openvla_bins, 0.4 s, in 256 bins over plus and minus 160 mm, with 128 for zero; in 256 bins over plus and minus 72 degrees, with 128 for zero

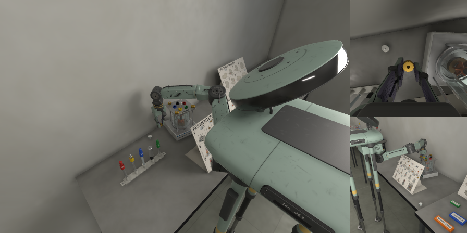R -104 49 1157, 4 79 61, 84 -36 41, 24. Base. Camera 862, -4 -79 -61

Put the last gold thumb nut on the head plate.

129 78 106 127 105 110 24 128 128 128
